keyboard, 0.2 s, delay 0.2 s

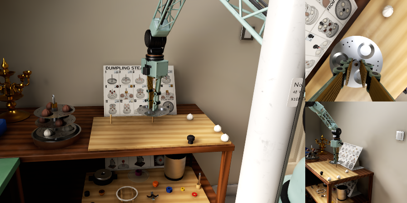R 17 438 1226, 0 100 1, 63 0 -78, 23. Camera 546, 1 32 95, 100 -3 0

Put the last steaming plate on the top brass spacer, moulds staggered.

> x8
